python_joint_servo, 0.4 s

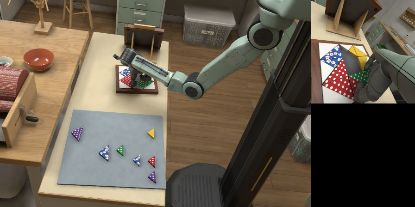R joints 23 23 76 -37 -108 99, 510 -313 31, 0 0 -100, -66 -76 0, 28, tips 22 23 129, 22 89 131, 8 52 89, -13 48 79. Torso joints 671. Base. Camera 514 1056 1169, -6 -73 -68, -99 -4 13
arm.servo_j([0.397, 0.404, 1.321, -0.643, -1.885, 1.733])
arm.gripper.move(0.028)
arm.move_thumb(0.022, 0.023, 0.129)
arm.move_index(0.022, 0.089, 0.131)
arm.move_middle(0.008, 0.052, 0.089)
arm.move_ring(-0.013, 0.048, 0.079)
torso.move(0.671)
base.move(0.000, 0.000, 0.000)

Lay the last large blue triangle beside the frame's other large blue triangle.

arm.servo_j([0.255, 0.306, 1.537, -0.676, -1.891, 1.486])
arm.gripper.move(0.029)
arm.move_ring(-0.013, 0.049, 0.079)
